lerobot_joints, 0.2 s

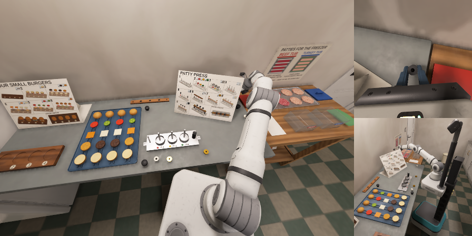R joints 12 68 43 21 56 -60, 857 -104 43, 31 24 -92, 62 -79 0, 23. Torso joints 540. Base. Head 15 52. Camera -3 169 684, 60 16 -78, 25 -97 0
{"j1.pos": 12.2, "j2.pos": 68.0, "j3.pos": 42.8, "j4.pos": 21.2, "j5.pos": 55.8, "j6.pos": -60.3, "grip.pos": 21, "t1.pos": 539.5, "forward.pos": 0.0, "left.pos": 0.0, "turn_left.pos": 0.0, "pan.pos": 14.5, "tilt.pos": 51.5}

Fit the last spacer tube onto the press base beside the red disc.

{"j1.pos": 12.3, "j2.pos": 66.4, "j3.pos": 44.2, "j4.pos": 21.2, "j5.pos": 55.9, "j6.pos": -60.3, "grip.pos": 13, "t1.pos": 539.6, "forward.pos": 0.1, "left.pos": 0.0, "turn_left.pos": 0.0, "pan.pos": 14.5, "tilt.pos": 51.5}
